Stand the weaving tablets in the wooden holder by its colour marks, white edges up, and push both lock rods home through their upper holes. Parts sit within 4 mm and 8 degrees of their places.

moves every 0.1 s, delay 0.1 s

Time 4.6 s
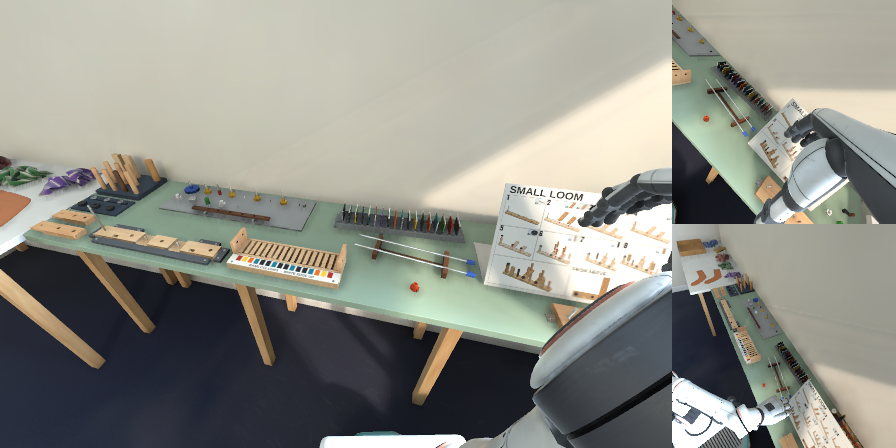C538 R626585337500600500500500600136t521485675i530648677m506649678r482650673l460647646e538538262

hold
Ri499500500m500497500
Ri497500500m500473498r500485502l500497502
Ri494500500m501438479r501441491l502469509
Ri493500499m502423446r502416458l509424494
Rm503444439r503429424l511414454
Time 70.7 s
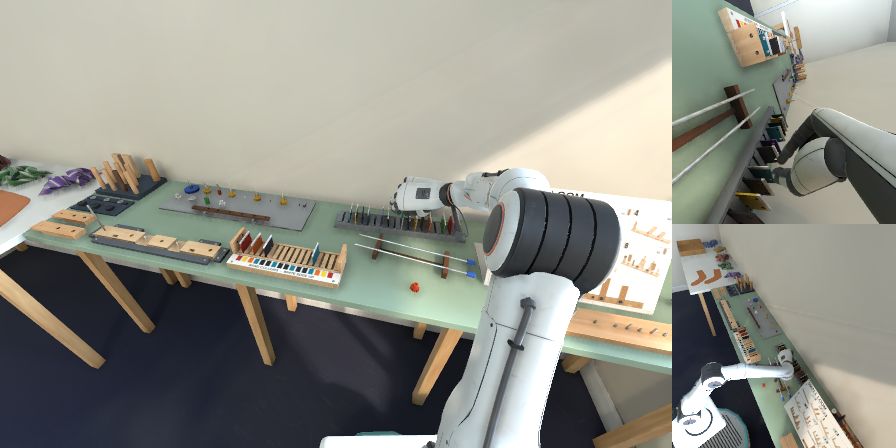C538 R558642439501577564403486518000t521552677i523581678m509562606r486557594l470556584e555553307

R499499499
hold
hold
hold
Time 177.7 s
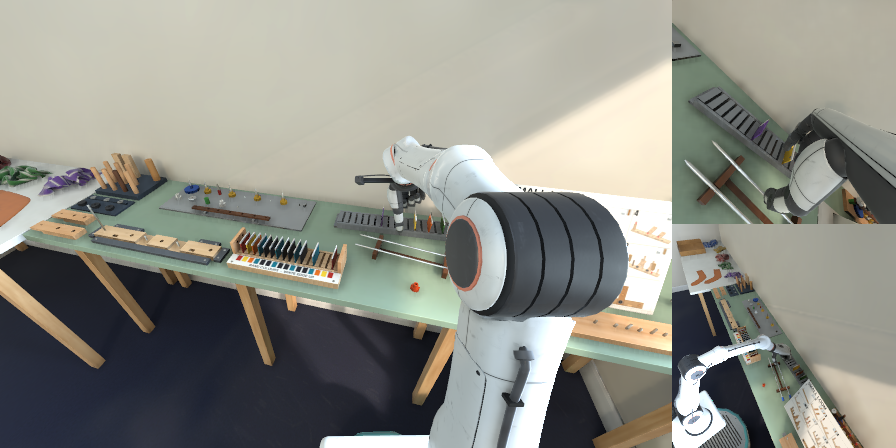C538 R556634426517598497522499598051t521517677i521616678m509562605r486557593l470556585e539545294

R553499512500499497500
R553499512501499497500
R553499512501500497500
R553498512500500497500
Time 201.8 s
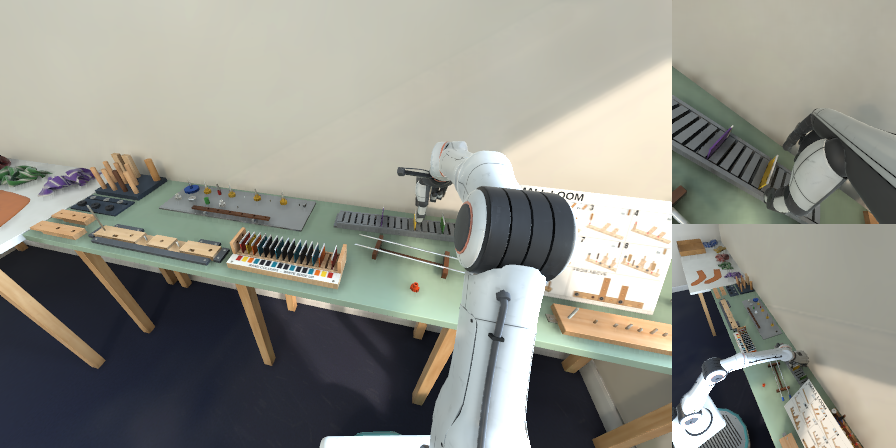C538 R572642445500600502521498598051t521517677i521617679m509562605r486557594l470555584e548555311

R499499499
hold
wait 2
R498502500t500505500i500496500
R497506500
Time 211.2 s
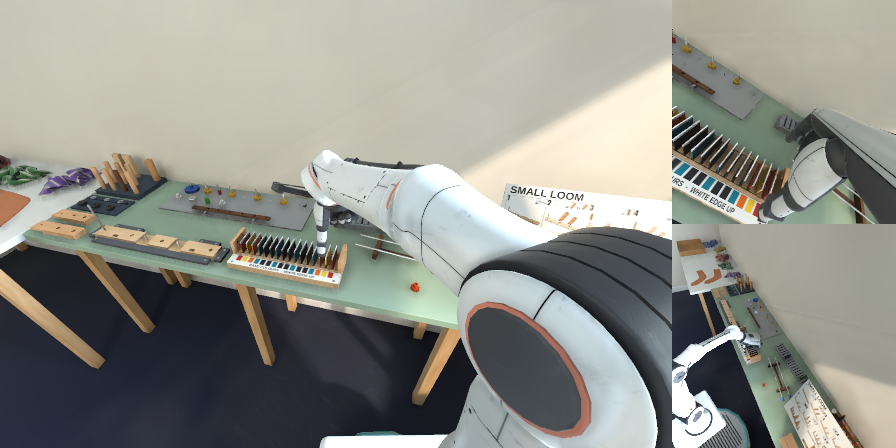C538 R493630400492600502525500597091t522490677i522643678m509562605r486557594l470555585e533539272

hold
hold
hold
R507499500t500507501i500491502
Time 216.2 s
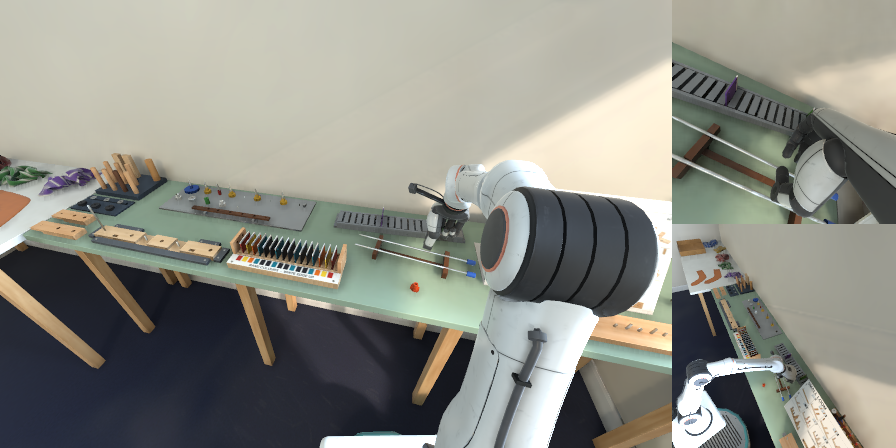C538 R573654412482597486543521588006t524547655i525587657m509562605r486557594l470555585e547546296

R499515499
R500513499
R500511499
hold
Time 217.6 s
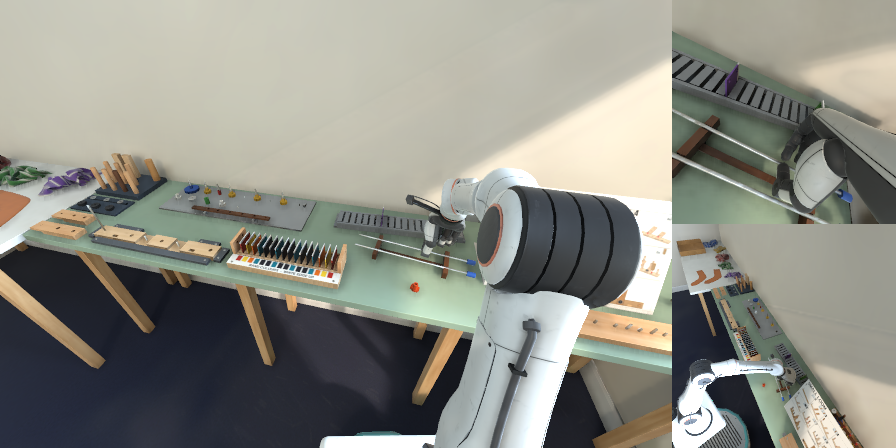C538 R572661412482597486543520588000t524553655i526580657m509561605r486557594l470555585e548547299

Rt500499499i500499499
R500498499t501501499i501498498m500500499r500500499l501500499
R500494499t501502498i501498498m500500496r500500496l501501497
R500489499t501504498i501496498m500500495l501500496
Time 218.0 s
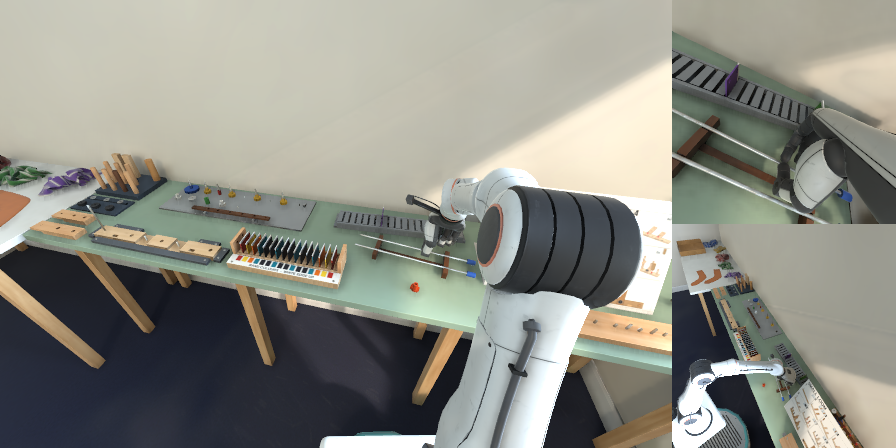C538 R572661411482597486543520588000t524554654i527577656m509561605r486557593l470555584e548547298

R500482499t500504499i500496499m500500495r500500496l501500496
R500476499t500504499i500497499m500500495r500500496l500501496
R500467499t500502500i500499500m500500496r500500496l501501496
R500460499t500500501m500500496r500501496l501501497
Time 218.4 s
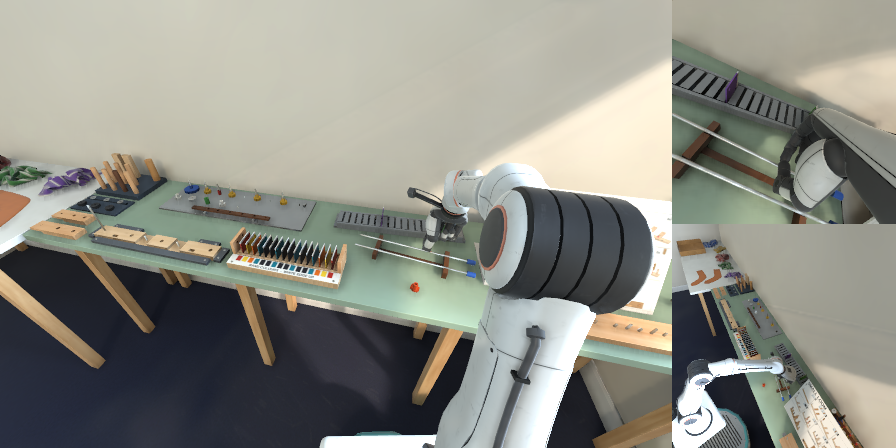C538 R572652411482597486543520588000t525557653i527574655m509562598r486557588l470556579e547546295

R499456497m500501497l500501498
R499457494499499500500t500501500i500499500m500501499r500502499
R497464487499498501500m500500501l500500501
R495474480499496502500
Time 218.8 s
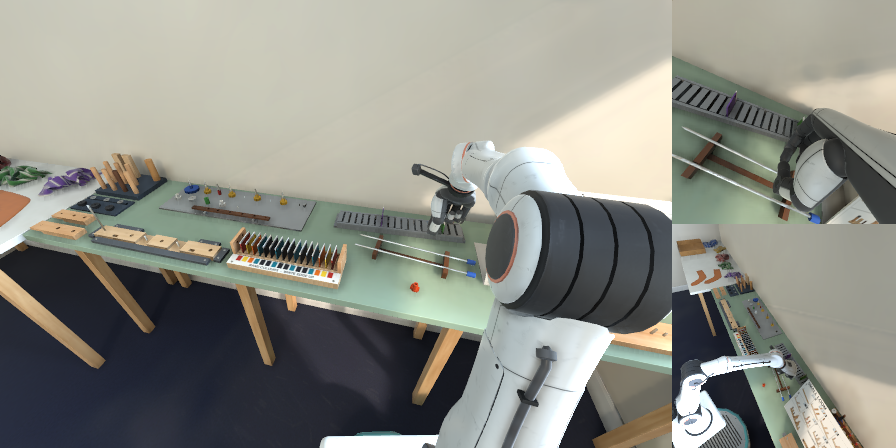C538 R572634410482597486542520588000t524556654i527575656m509563595r486558585l469558577e545543288

R493487471498495503500
R492496465498494504500
R491500462498494504500m500500501
R492501464498494503500r500500501
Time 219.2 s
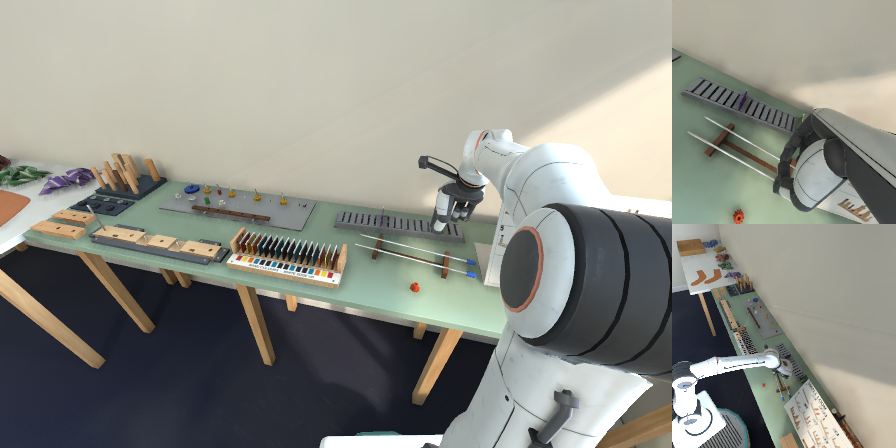C538 R569629397480596483534523591000t524556654i527575656m509562596r486559585l469557578e542540277

R494507473498495502500
R496514484
R498524493499499501500
R500531497499499501500
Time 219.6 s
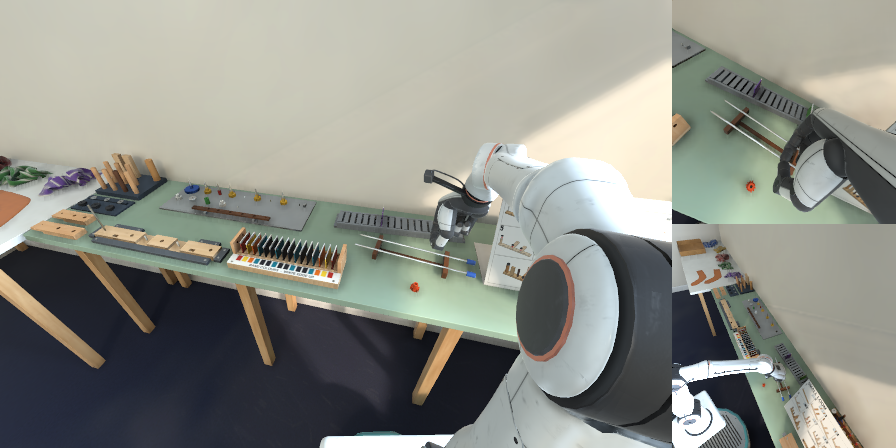C538 R566633387478596481529525593000t524556654i527575656m509562596r486559586l469557578e541539273

R500534498
R500531499
R500527499
R500522499
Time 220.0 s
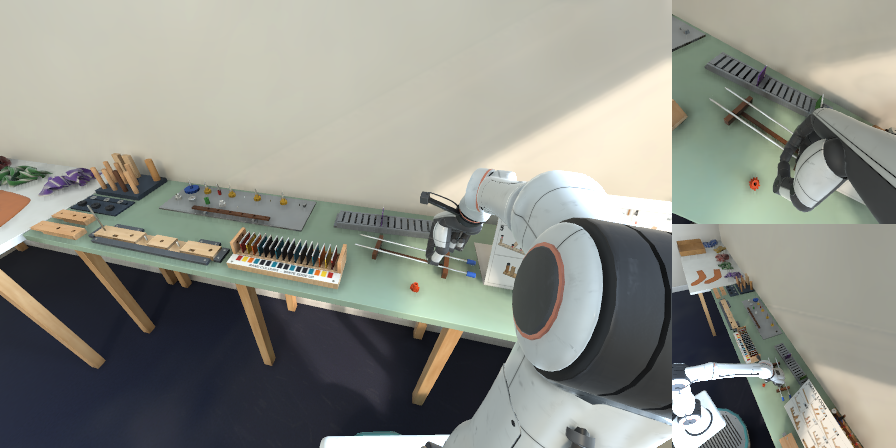C538 R566647386478595479528526592000t524556654i527575656m509562596r486559586l469557578e543540277

R500512500
hold
hold
hold
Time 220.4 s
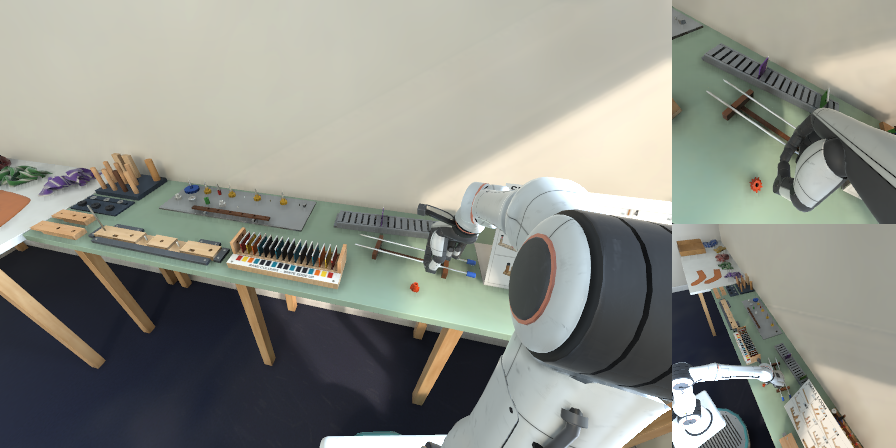C538 R566652387478595480528526592000t524556654i527575656m509562596r486559586l469557578e543540278

R498500498499502496500
R496500497498504492500
R494501497497506488500
R494501497496508486500
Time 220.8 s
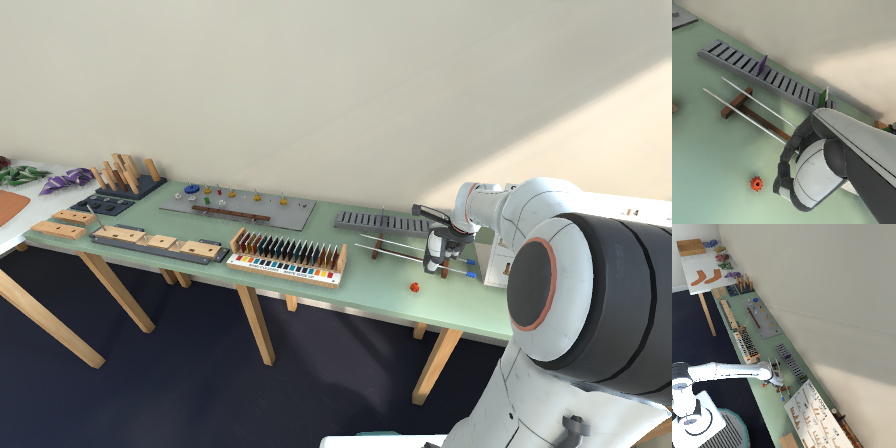C538 R565652386484596479534526591000t524556654i527575656m509562596r486559586l469557578e541540277

R494502498496507487500
R495500499497504491500
R498500499498502495500
hold
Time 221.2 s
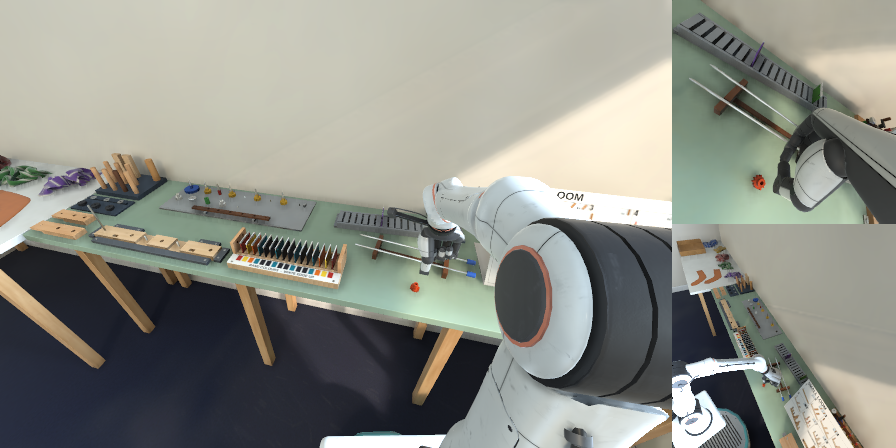C538 R564653385497597475545524586000t524556654i527575656m509562596r486559586l469557578e540540277

hold
hold
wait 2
R499500499
hold
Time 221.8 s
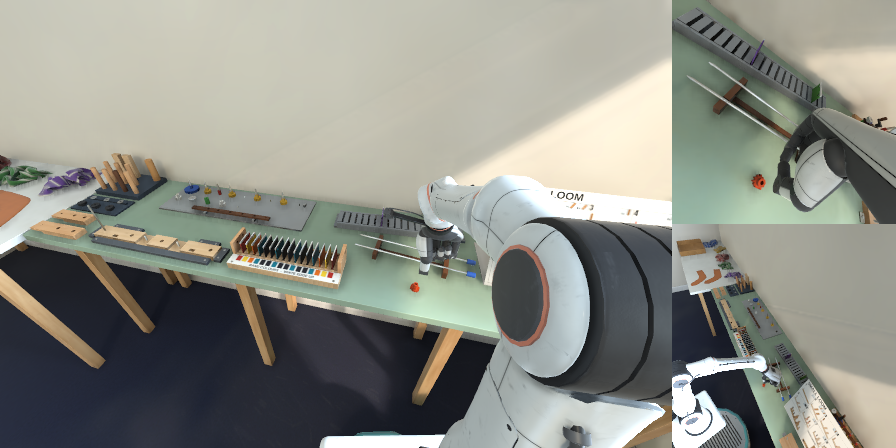C538 R564653385498597474546524586000t524556654i527575656m509562596r486559586l469557578e540540277

hold
hold
R499500499500502496500
R497502498499504492500
R494504497499507488500
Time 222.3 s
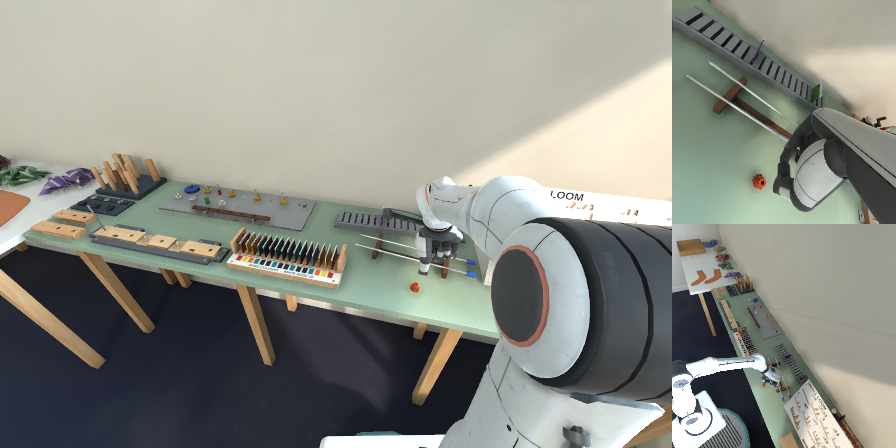C538 R563654385501597474548522585000t524556654i527575656m509562596r486559586l469557578e539540278

R494504497499508485500
R495502498499507487500
R496501499499505490500
R498501500
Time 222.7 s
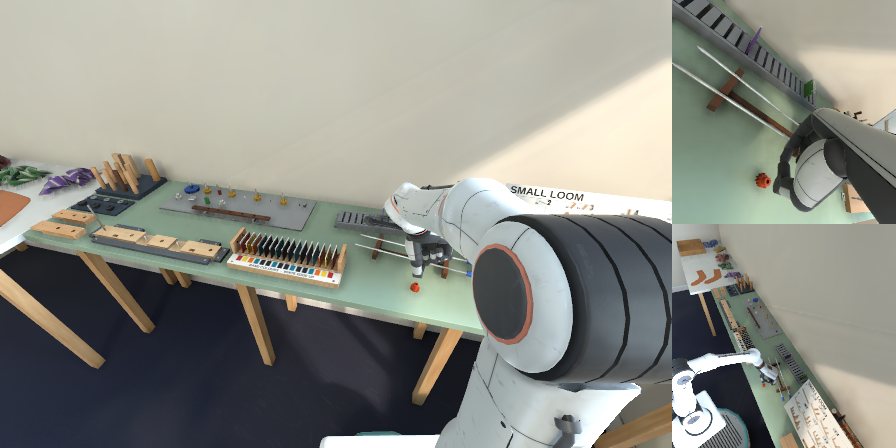C538 R562655384516595472561513578000t524556654i527575656m509562596r486559586l469557578e537541281

hold
R500499499499500500500
R500499499
hold
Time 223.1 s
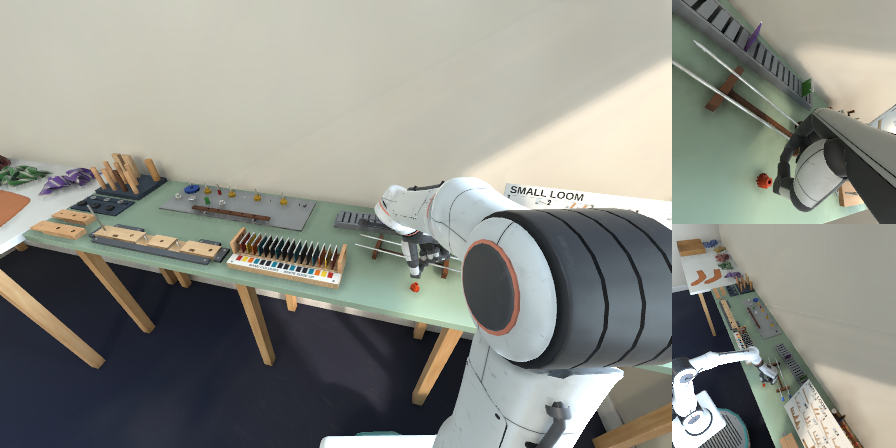C538 R561655384518594470562512578000t524556654i527575656m509562596r486559586l469557578e536541282

R501498499
R500488499t500499500i500502500m500500502r499500502l501499502
R500477499t500494500i499507500m499501505r499500503l500499502
R500466499t500491500i499511500m499501506r499501505l500500504
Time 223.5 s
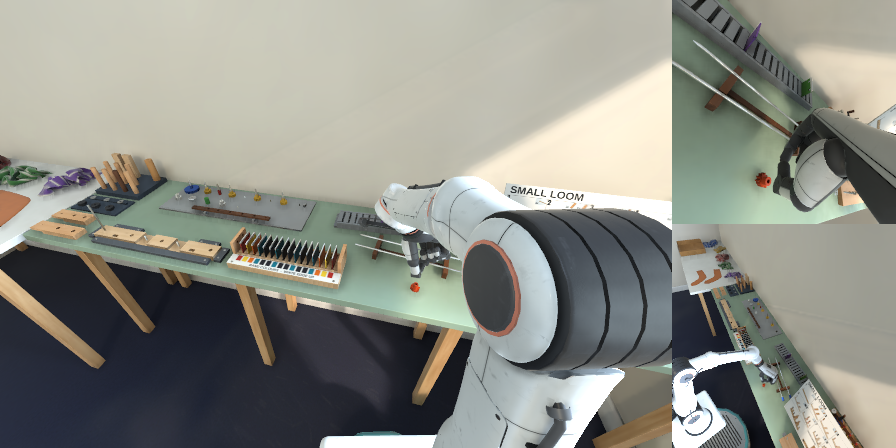C538 R561652384518594471562512578000t524556654i527576656m509562598r486558587l470557579e537540280

R501460500m499502505r500500503l500500502
R503458505501499502500m500500503r500500503l500500502
R506461511502498505500i499502500m500500502r500499502l501500502
R509471517503497508500m500499502l501500502
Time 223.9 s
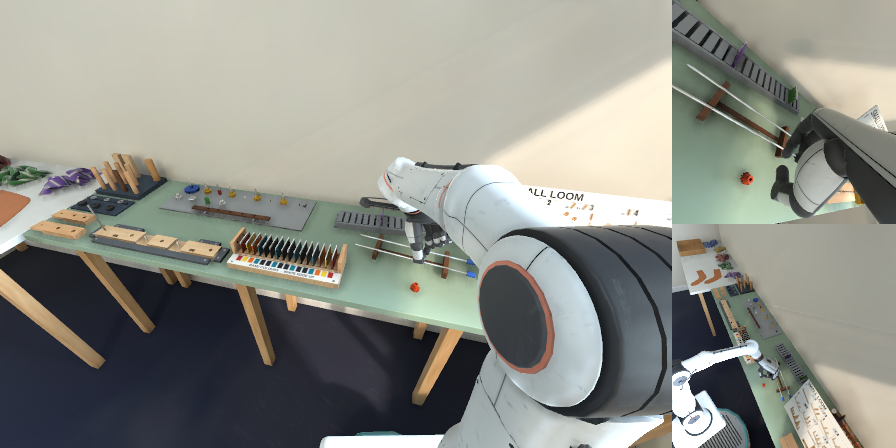C538 R562635386517595472561512579006t524547654i526586656m509563604r486558591l469556582e537539274

R511484522504497510500r500499502l501499502
R514494529505496513500m500499501
R517498534506495515500
R518499534506494515500
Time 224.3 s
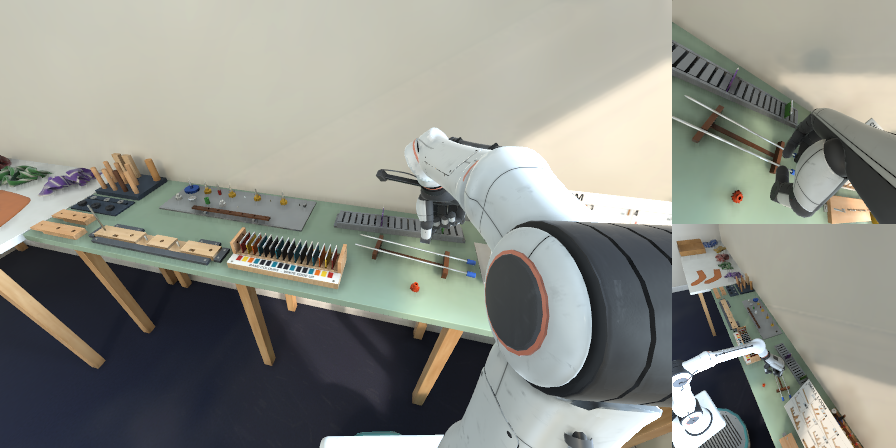C538 R567629399499598479552518583006t524547654i525587656m509562605r486557594l470555585e540541281

R516500531506495514500
R512504524506497511500
R508510516504498507500
R504520508503499504500
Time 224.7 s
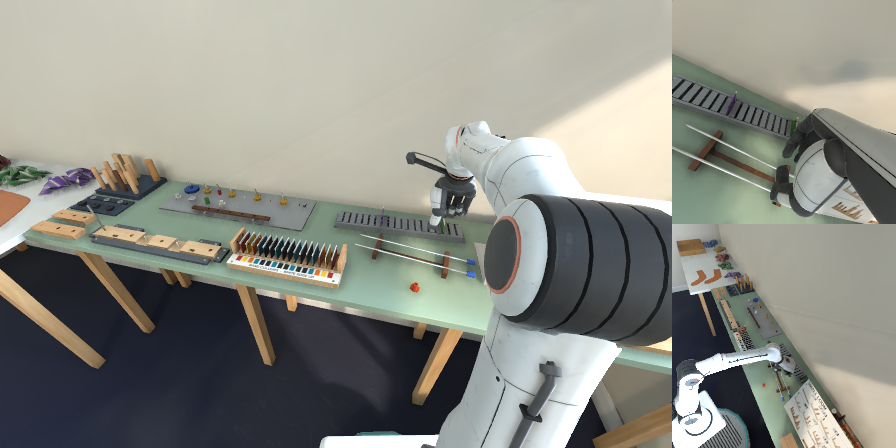C538 R571630410485598484544521587006t524547654i525587656m509562605r486557594l470555585e545544290

R502530503502500502500
R501534500
R500532500
R499528499
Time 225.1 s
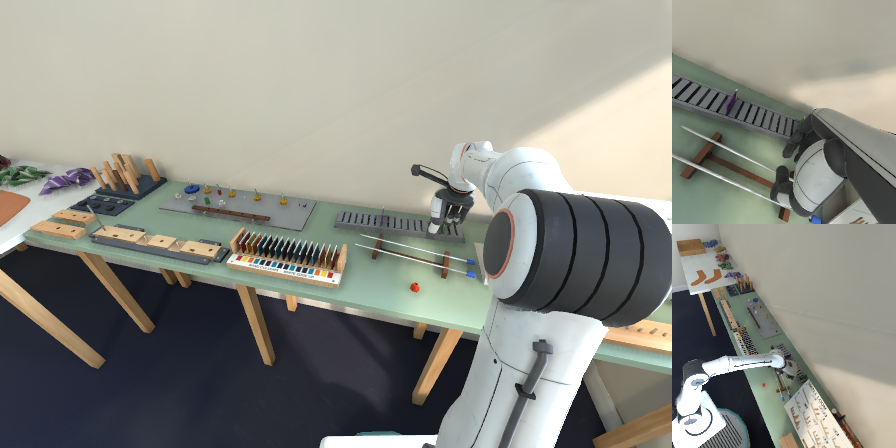C538 R573643412482597485543521588006t524547654i525587656m509562605r486557594l470555585e547545294

R499522498
R500511498
R500503498
hold
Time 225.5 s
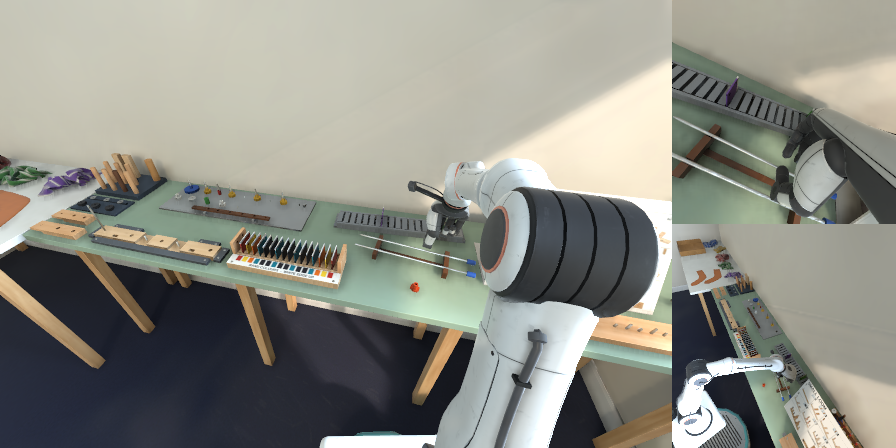C538 R572651411482597486543521588006t524547654i525587656m509562605r486557594l470555585e547546295

hold
R500508500
R500516500
R500519499
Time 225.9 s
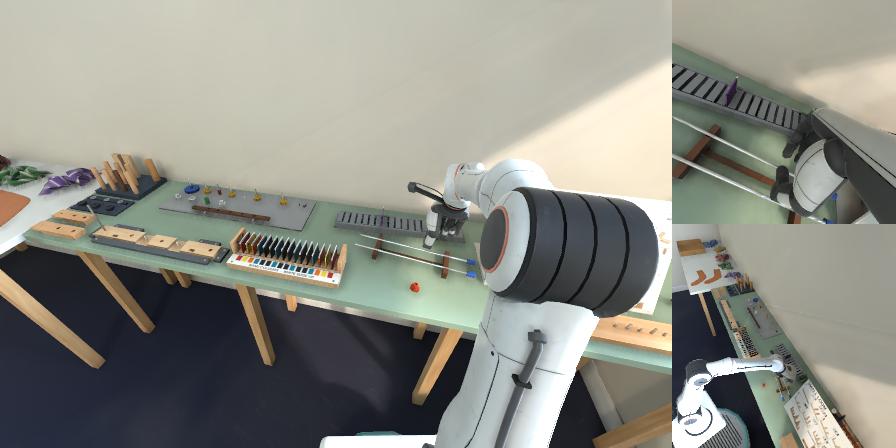C538 R572654412483597486543521588006t524547654i525587656m509562605r486557594l470555585e547546297

R500515499
R500513499
R500511499
R500506499
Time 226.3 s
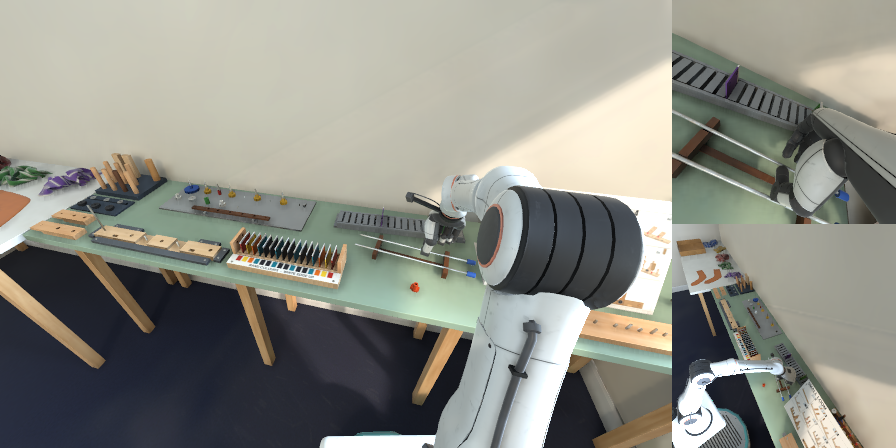C538 R572660412482597485543521588006t524547654i525587656m509562605r486557594l470555585e548548299

hold
hold
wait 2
Rt500505500i500496500
hold
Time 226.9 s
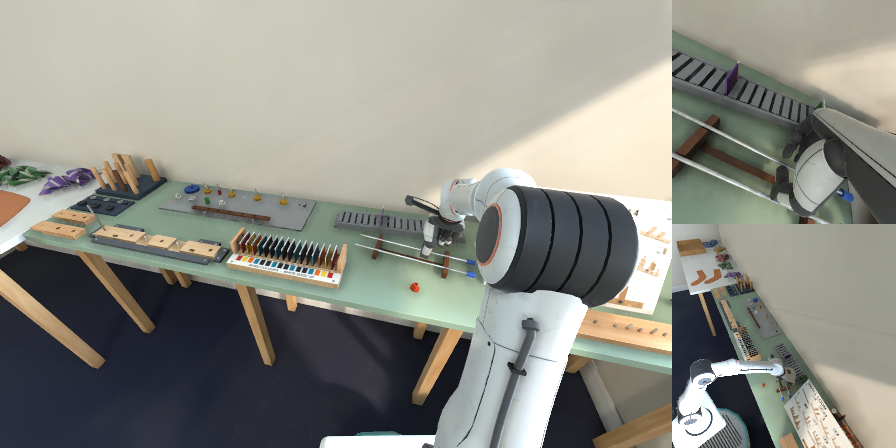C538 R572662412483597486543521588006t524547654i525587656m509562605r486557594l470555585e548548299

Ri501496500
Rt500503500i501495500
Ri501495500
Rt500502500i501495500
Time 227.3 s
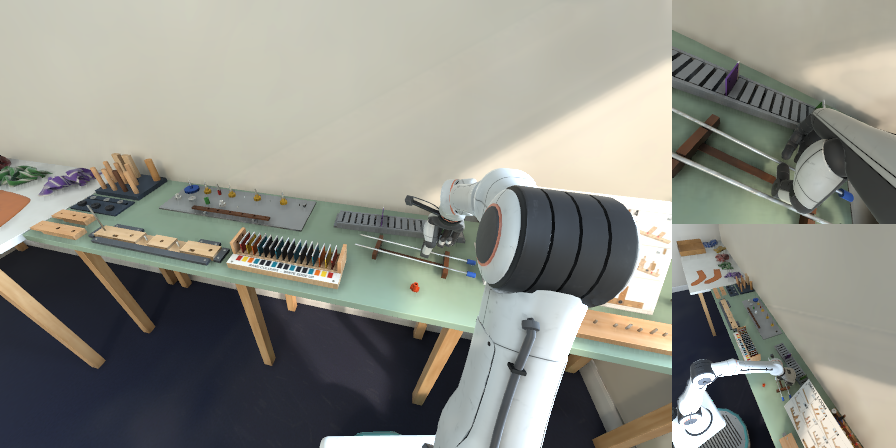C538 R572662412483597486543521588000t524552654i526581657m509561605r486557594l470555585e548548299

Rt500497500i500495500
Rt500497500i500495500
Rt500501500i499500500
Rt500506499i500498498m500500498r500500498l501500498
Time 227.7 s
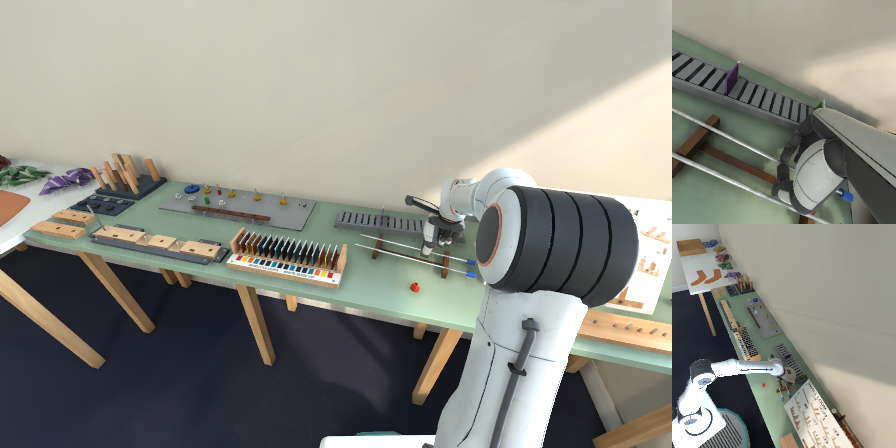C538 R572662412483597486543520588000t524550654i526576657m509561605r486557594l470555585e548548299

Rt501509497i501495496m500500495r500500496l501500496
Rt501509496i501493496r500500496
Rt501506497i501496498m500500495r500500496l501501496
Rt500503499i500499500m500500496r500500496l501501496
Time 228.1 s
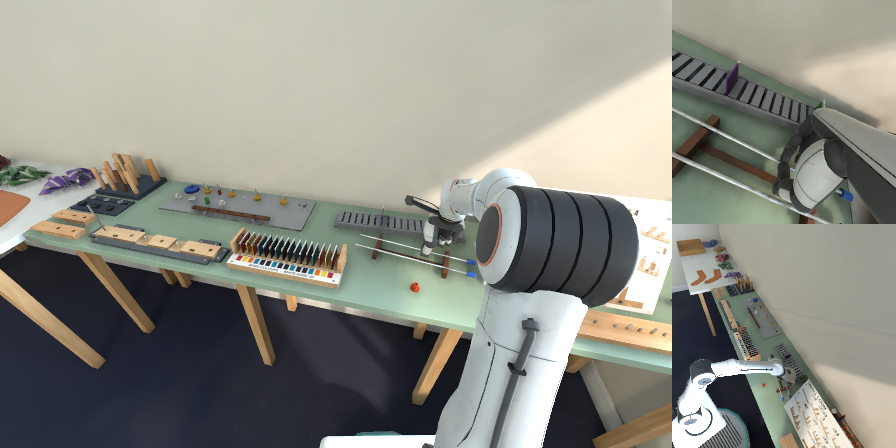C538 R572661412483597486543520588000t524555654i527575655m509562601r486557590l470556581e548548299

Rm500500496r500501496
R500497499m500501497l500501498
R500492499m500500499l500501500
R500485499
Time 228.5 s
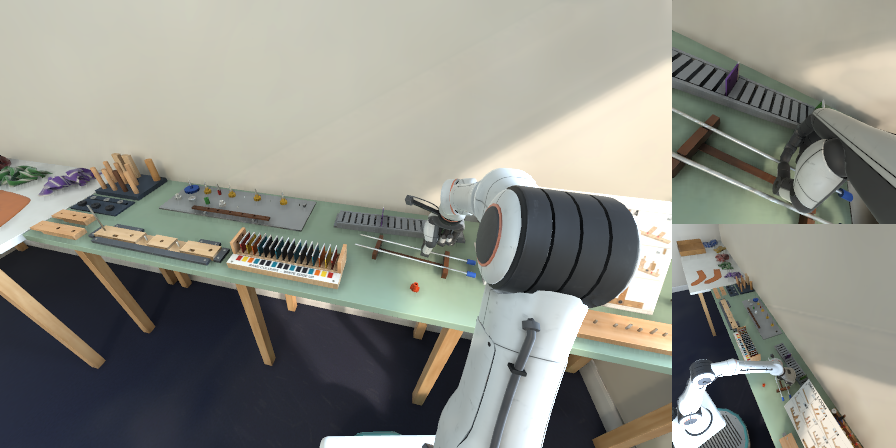C538 R572661411483597486543521588000t524555654i526575656m509562596r486558586l470557577e548547298

R500479499t501503499i501496499r500501500
R500471500t501504499i501496498m500500499r500501499l500500499
R500463500t501505498i501495497m500501498r500501498
R499456498t501506498i501494497m500501497r499501497l500500498
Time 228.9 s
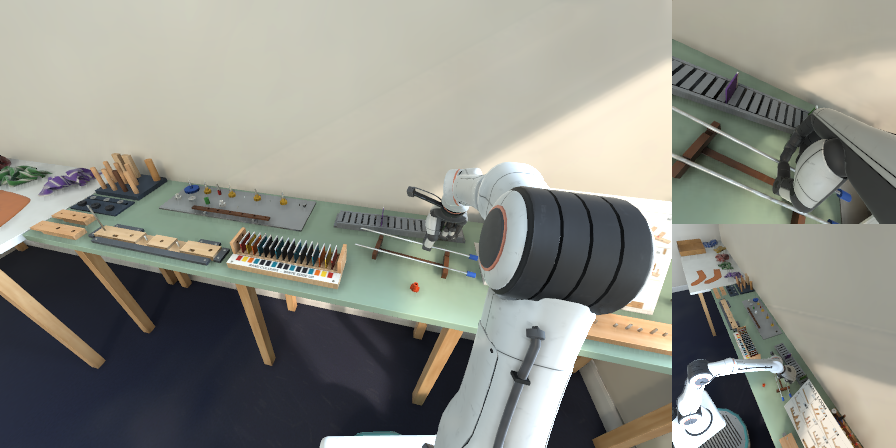C538 R572651412483597486543520588000t525555654i527575656m509562596r486559585l469557577e547545294

R499455496m500501497l501501498
R498459491500499501500t501507497i501493496m500500497r500501497l501501498
R497469484499497502500t501508497i501492496m500500497l501501498
R494479475498495503500t501508496m500501497r500501497l500501498
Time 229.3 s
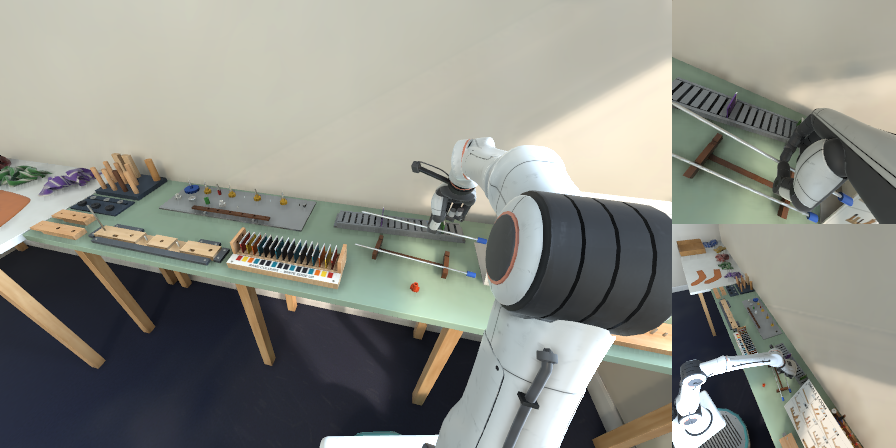C538 R572633409482597486542520589000t525556654i526575657m509563592r486560582l469558575e545543287

R492491468498494503500
R491498463498494503500
R491500461498494504500
R492504467498495503500
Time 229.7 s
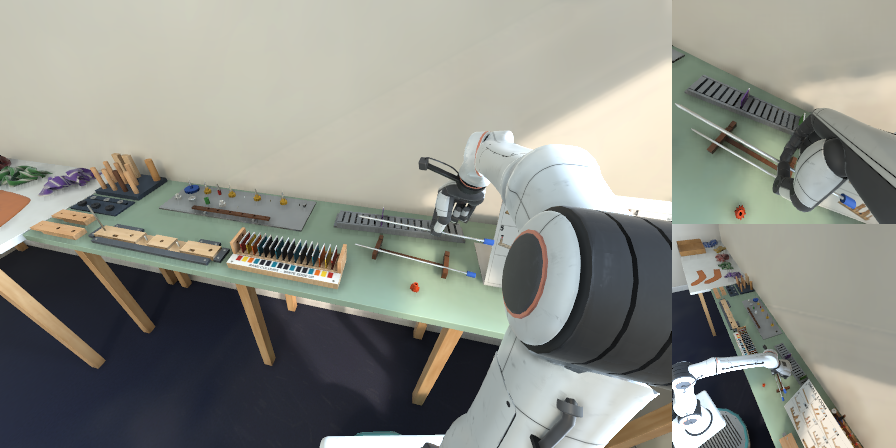C538 R568629395480596483533523591000t525556655i526575657m509564590r486560580l469559573e542540275

R496510479498496502500
R498519489
R499528495499499501500
R499533497
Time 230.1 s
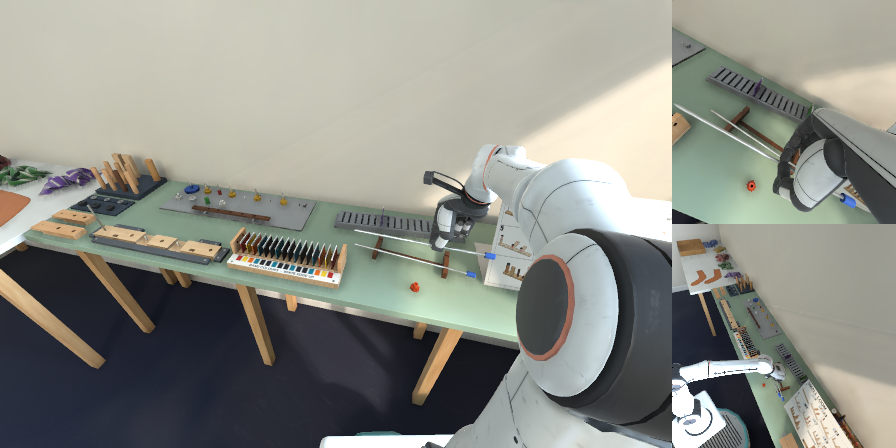C538 R566635387478596480528525592000t525556655i526575657m509564590r486560580l469559573e541539273

R500533499
R500530499
R500525499
R500517499
